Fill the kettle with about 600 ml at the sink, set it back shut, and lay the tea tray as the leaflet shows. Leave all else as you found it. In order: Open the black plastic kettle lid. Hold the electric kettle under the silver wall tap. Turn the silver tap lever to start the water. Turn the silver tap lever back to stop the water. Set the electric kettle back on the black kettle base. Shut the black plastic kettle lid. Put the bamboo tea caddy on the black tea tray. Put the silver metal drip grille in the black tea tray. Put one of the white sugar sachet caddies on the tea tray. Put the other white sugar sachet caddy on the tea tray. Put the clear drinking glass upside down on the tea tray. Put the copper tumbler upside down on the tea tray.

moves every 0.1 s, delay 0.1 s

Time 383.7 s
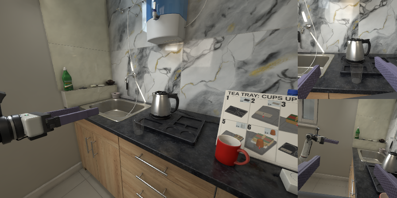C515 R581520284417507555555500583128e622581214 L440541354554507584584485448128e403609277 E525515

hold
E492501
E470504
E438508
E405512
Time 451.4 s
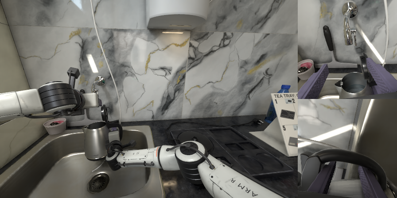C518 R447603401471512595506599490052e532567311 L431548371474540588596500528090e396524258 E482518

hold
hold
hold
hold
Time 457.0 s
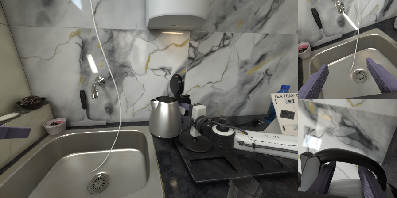C518 R543559388469501595502600499052e626548280 L413543312516557580598500480090e368537199 E482518

R549497503
R548497502
R548498502500501503500
R546500502
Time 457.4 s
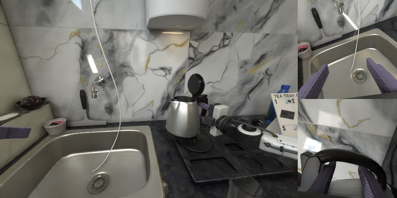C518 R564559389469501595502600500052e633550266 L413543312516557580598500480090e368537199 E482518

R535507502
R521516501e502506493 Le500499500
R508521500e499506499 L499500499
R503519500
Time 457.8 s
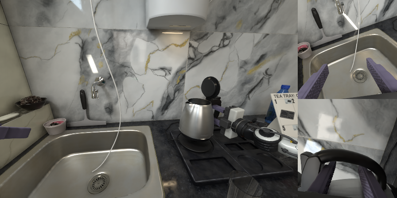C518 R577564390469500595502600501052e634552261 L413543312516557580598500480090e368537198 E482518

R500514500
R500510500
R500508499
R500507499499500502500
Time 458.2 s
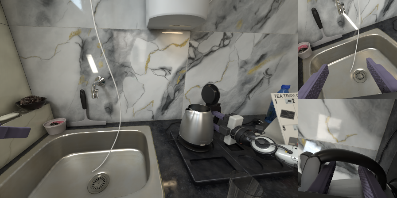C518 R577571390470499595502600502052e634552263 L413543312516557580598500480090e368537198 E482518

R501505500499500501500
R501503500499501500490
R501502499499501500490
R500502500499500500490
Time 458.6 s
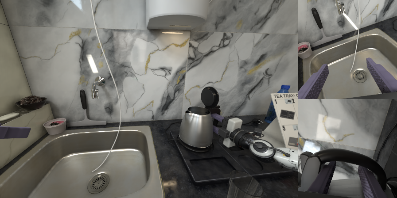C518 R578573390471499596503600501052e633552264 L413543312516557580598500480090e368537199 E482518

hold
R500499499500500500473
R500503499
hold
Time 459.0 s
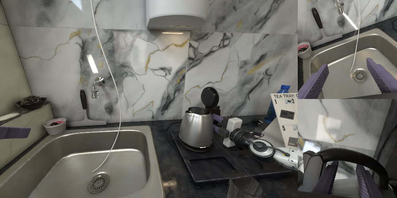C518 R578573391471499596502600502042e633552264 L413543312516557580598500480090e368537199 E482518

hold
hold
hold
hold
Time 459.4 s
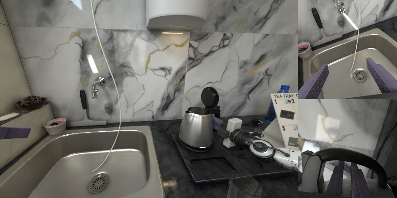C518 R578573390471500596502600501016e633552264 L413543312516557580598500480090e368537199 E482518

hold
hold
hold
L500500501
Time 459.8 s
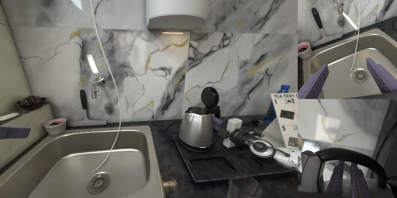C518 R578573390471500596502600501016e633552264 L413543312516557580598500480090e368537199 E482518

hold
hold
hold
R504498491
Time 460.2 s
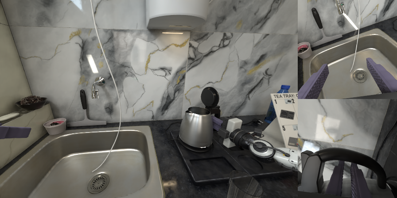C518 R578573390471500596502600501016e633552264 L413543312516557580598500480090e368537199 E482518

R509496481
R512496469 L500500499
R513496462500499500496
R513489465497495498500
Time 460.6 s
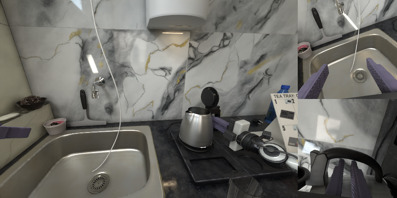C518 R582572380471500596503600501016e636554249 L413543312516557580598500480090e368537199 E482518

R510480475494490496493
R507475485491487495500
R506472492490486495492
R504471496491485496500
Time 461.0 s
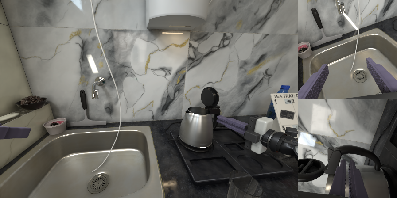C518 R586563371457512590509599491000e637551238 L413543312516557580598500480090e368537199 E482518

R503469498492485496500
R500467502495484498500
R496466507499483502500
R492466513504484505500
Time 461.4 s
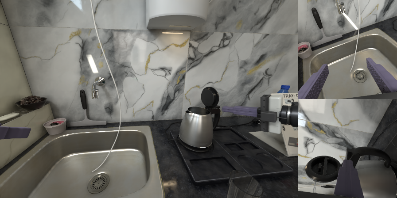C518 R587549371438522576516598485000e637551249 L413543312516557580598500480090e368537199 E482518

R489468516506485507500
R489468517507485508500
R488470515507487507500
R478478507507491501500
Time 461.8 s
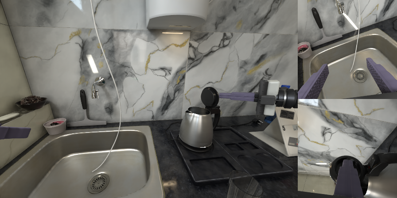C518 R582533378419507558507600498000e633548266 L413543312516557580598500480090e368537199 E482518

R468487498506494494500 L500500500
R471495495505497489500
R480500495505500485500
R486502496506501483500
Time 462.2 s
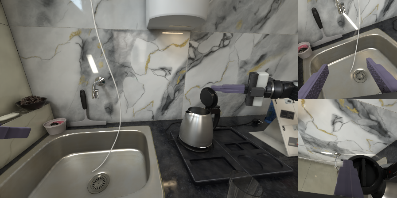C518 R571530377417513554519598506000e631547270 L413543312516557580598500480090e368537199 E482518

R487502496506500483500
R486504496505500483500
R486505496505500483500
R487506495505500483500
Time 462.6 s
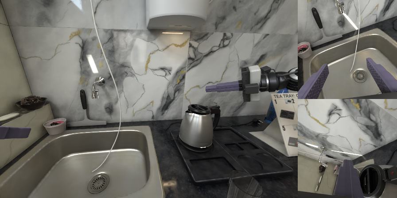C518 R564532375424531557547587515000e630546272 L413543312516557580598500480090e368537199 E482518

R488506496505500483500
R488508496505500483500
R488509497505500483500
R489509497505500483500
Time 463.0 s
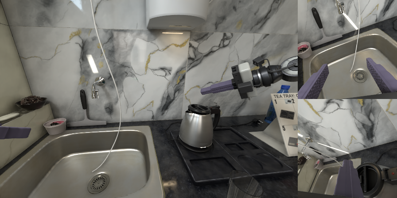C518 R559535373432544559565573521000e629544274 L413543312516557580598500480090e368537199 E482518

R489509497505500483500
R490510497505500483500
R492510497505500483500
R493510497505500483500
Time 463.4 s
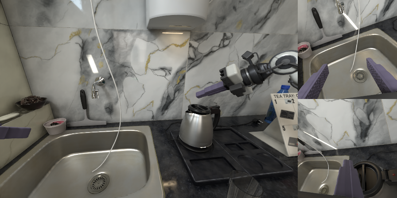C518 R555539372446555563582552525000e627542278 L413543312516557580598500480090e368537199 E482518

R493511498505500483500
R493512498505500483500e495493507
R493511498505500483500e495492507
R495511498505500483500
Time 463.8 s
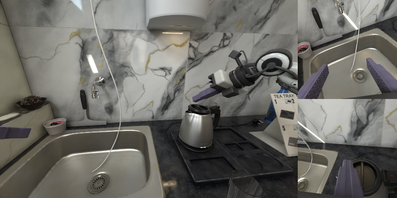C518 R552544371461562568592526529000e625540281 L413543312516557580598500480090e368537199 E482518

R496512499505500484500
R497512500504500487500
R497511499503500490500
R498510499
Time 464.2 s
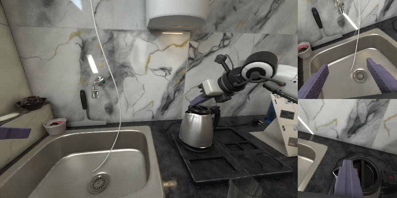C518 R550549371475564573595503530000e623538284 L413543312516557580598500480090e368537199 E482518

R499509500500500498500
R500506500
hold
hold
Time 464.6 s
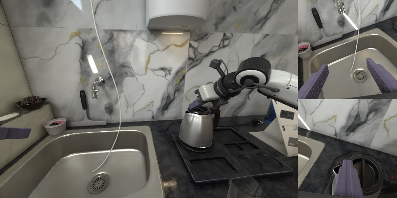C518 R550551371477564573595500530000e623539284 L413543312516557580598500480090e368537199 E482518

hold
R502491498
R501479495499500500513
R492472488500496501500
